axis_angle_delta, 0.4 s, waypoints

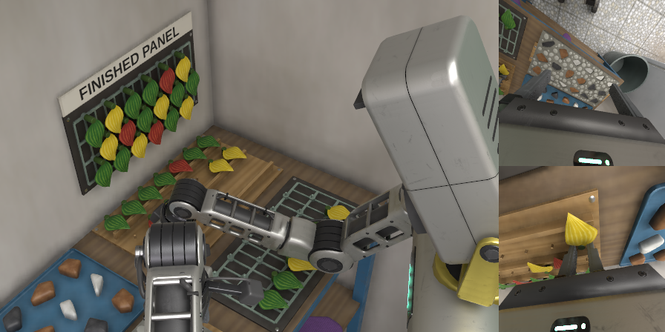R 587 -263 27, 39 -15 -91, 35 94 -1, 20. L 385 123 300, 0 0 -100, 0 100 0, 110. Base. Camera 197 544 1042, 18 -72 -67, -97 -23 -1

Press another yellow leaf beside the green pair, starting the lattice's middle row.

right position: 0.2 -0.1 -0.5; rotation: -0.12 -0.80 -0.59 0.8; gripper: 1.2
left position: 0.0 0.0 0.0
base: 0.0 0.0 0.0
